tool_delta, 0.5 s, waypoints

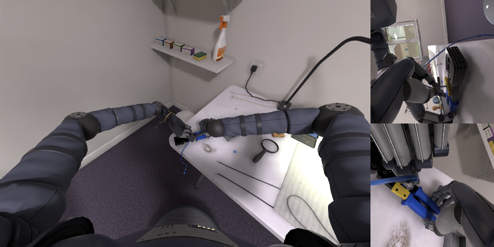R 116 564 406, 23 97 10, -34 -1 94, 38, tips 13 25 124, 20 78 125, 4 78 125, -12 73 121, -28 75 110. L 34 527 376, 84 53 8, -19 15 97, 0, tips 16 -41 124, 19 -53 126, 6 -45 63, -10 -43 56, -22 -42 51. Base. Head 2 50. Camera 1324, 0 76 65, 100 0 0

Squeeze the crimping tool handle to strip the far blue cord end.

R501499507501499500485t506536486i500478495m501487496r500496500l500500500 L495499497500500500500t501485494i501515494m500500500r500501500l500500500 B500500500
